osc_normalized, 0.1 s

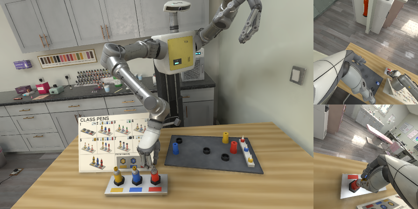R 639 -543 113, 0 0 -100, 43 -90 0, 7, tips 17 39 134, 26 61 135, 7 62 135, -11 46 61. L 693 -203 586, -42 -54 -73, -79 -17 59, 104, tips 9 10 133, 25 -112 135, 6 -113 135, -11 -113 131. Base. Camera 1109 -708 593, -83 38 -40, 46 88 -12

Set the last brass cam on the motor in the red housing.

[0.005, 0.000, -0.012, -0.025, -0.012, -0.014, 1.00, 0.000, 0.000, 0.000, 0.000, 0.000, 0.000, 0.000, 0.000, 0.000, 0.000, 0.000, 0.000, 0.000, 0.000, 0.000, 0.000, 0.000, 0.000, -1.00, 0.000, 0.000, 0.000, 0.000, 0.000, 0.000, 0.000, 0.000, 0.000, 0.000, 0.000, 0.000, 0.000, 0.000, 0.000]
